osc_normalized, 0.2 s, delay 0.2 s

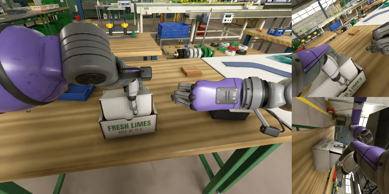R 478 -144 144, 83 33 -45, -27 95 18, 10, tips 15 29 124, 16 64 125, 6 44 74, -10 40 66. L 520 -31 116, 9 -17 -98, -95 28 -14, 59, tips 15 2 124, 14 -100 125, 6 -44 72, -10 -41 64. Base. Head -8 38. Camera 212 -11 360, 78 -11 -62, -14 -99 0

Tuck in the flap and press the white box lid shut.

[0.000, 0.000, 0.000, 0.000, 0.000, 0.000, 0.79, 0.000, 0.000, 0.000, 0.000, 0.000, 0.000, 0.000, 0.000, 0.000, 0.000, 0.000, 0.000, -0.028, -0.003, -0.019, 0.035, 0.097, -0.005, 0.12, 0.000, 0.000, 0.000, 0.000, 0.000, 0.000, 0.000, 0.000, 0.000, 0.000, 0.000, 0.000, 0.000, 0.000, 0.000, 0.000, 0.000]
